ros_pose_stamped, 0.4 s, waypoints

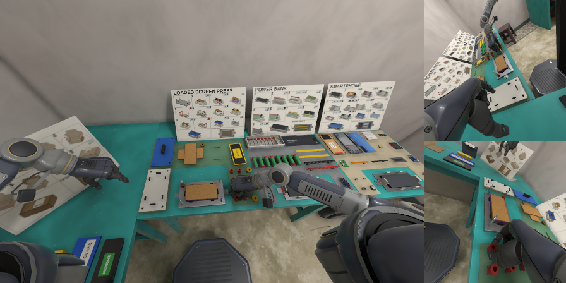R 325 -135 27, -16 8 -98, 43 91 0, 3, tips 15 34 124, 16 61 125, 7 44 71, -10 40 63, -21 39 57. L 364 341 170, 0 0 -100, -18 98 0, 54, tips 15 0 124, 15 -94 125, 6 -44 74, -10 -40 66, -21 -40 59. Base. Camera 110 -6 666, 65 -6 -76, -8 -100 0
right_pose: {position: {x: 0.3246, y: -0.1351, z: 0.0269}, orientation: {x: -0.217, y: -0.972, z: -0.021, w: 0.086}}
right_gripper: {position: 0.0033}
right_thumb: {thumb_x: 0.0153, thumb_y: 0.0338, thumb_z: 0.1241}
right_index: {index_x: 0.0160, index_y: 0.0606, index_z: 0.1254}
right_middle: {middle_x: 0.0068, middle_y: 0.0435, middle_z: 0.0709}
right_ring: {ring_x: -0.0098, ring_y: 0.0401, ring_z: 0.0627}
right_little: {little_x: -0.0210, little_y: 0.0392, little_z: 0.0568}
left_pose: {position: {x: 0.3640, y: 0.3408, z: 0.1702}, orientation: {x: 0.088, y: -0.996, z: 0.002, w: 0.000}}
left_gripper: {position: 0.0542}
left_thumb: {thumb_x: 0.0152, thumb_y: 0.0003, thumb_z: 0.1245}
left_index: {index_x: 0.0154, index_y: -0.0940, index_z: 0.1254}
left_middle: {middle_x: 0.0062, middle_y: -0.0437, middle_z: 0.0742}
left_ring: {ring_x: -0.0099, ring_y: -0.0401, ring_z: 0.0661}
left_little: {little_x: -0.0211, little_y: -0.0396, little_z: 0.0593}
base: {forward: 0.0000, left: 0.0000, turn_left: 0.000}

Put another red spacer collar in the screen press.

right_pose: {position: {x: 0.3250, y: -0.1313, z: 0.0729}, orientation: {x: -0.216, y: -0.972, z: -0.020, w: 0.086}}
right_gripper: {position: 0.0000}
right_thumb: {thumb_x: 0.0153, thumb_y: 0.0398, thumb_z: 0.1222}
right_index: {index_x: 0.0166, index_y: 0.0545, index_z: 0.1233}
right_middle: {middle_x: 0.0068, middle_y: 0.0436, middle_z: 0.0659}
right_ring: {ring_x: -0.0097, ring_y: 0.0409, ring_z: 0.0578}
right_little: {little_x: -0.0207, little_y: 0.0393, little_z: 0.0529}
left_pose: {position: {x: 0.3632, y: 0.3416, z: 0.1699}, orientation: {x: 0.093, y: -0.996, z: 0.000, w: 0.001}}
left_gripper: {position: 0.0544}
left_index: {index_x: 0.0154, index_y: -0.0942, index_z: 0.1254}
left_middle: {middle_x: 0.0062, middle_y: -0.0438, middle_z: 0.0736}
left_ring: {ring_x: -0.0099, ring_y: -0.0400, ring_z: 0.0655}
left_little: {little_x: -0.0208, little_y: -0.0396, little_z: 0.0594}
base: {forward: 0.0002, left: 0.0000, turn_left: 0.000}
